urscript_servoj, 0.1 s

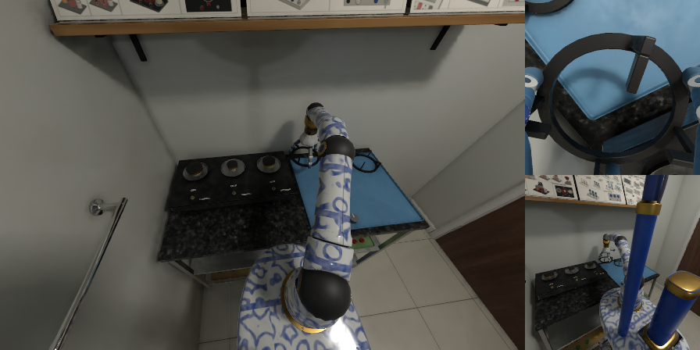R joints 23 63 20 46 -20 74 -127, 671 -176 118, 1 -2 -100, -49 87 -2, 142, tips 0 -82 147, 72 41 146, -69 40 147. Torso joints 580. Base. Camera 17 140 761, 64 -9 -76, -13 -99 0
servoj([0.4078, 1.0923, 0.3539, 0.7978, -0.3416, 1.2837, -2.2224])
rq_move(0)
set_thumb([0.000, -0.082, 0.147])
set_index([0.072, 0.041, 0.146])
set_middle([-0.069, 0.040, 0.147])
set_torso([0.580])
set_base([0.000, 0.000, 0.0000])

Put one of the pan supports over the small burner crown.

servoj([0.3423, 0.9878, 0.3631, 0.9180, -0.3315, 1.2737, -2.1273])
rq_move(18)
set_thumb([0.000, -0.069, 0.150])
set_index([0.055, 0.027, 0.152])
set_middle([-0.059, 0.034, 0.150])
set_base([0.000, 0.000, -0.0001])
